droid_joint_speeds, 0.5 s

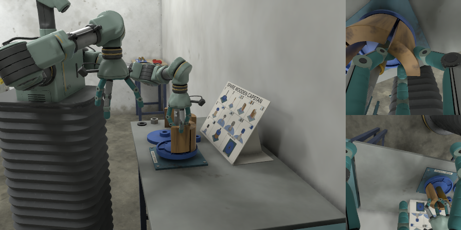R joints 116 63 -91 119 -116 130 101, 384 -320 327, 0 0 -100, 0 100 0, 142, tips 0 -82 147, 71 41 147, -71 41 147. L joints 77 -1 -66 67 119 -139 -139, 556 -32 163, -1 4 -100, 30 -95 -4, 28, tips 0 26 147, 16 -12 148, -16 -12 147. Torso joints 384. Base. Camera 678 -1242 599, -12 95 -30, 99 12 0

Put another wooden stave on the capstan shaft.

[0.00, 0.00, 0.00, 0.00, 0.00, 0.00, 0.00, 0.00, 0.000, 0.000, 0.000, 0.000, 0.000, 0.000, 0.000, 0.000, 0.000, -0.02, 0.02, 0.01, 0.03, -0.01, 0.01, -0.03, 0.91, 0.000, 0.000, 0.000, 0.000, 0.000, 0.000, 0.000, 0.000, 0.000, 0.000, 0.000, 0.000, 0.000]
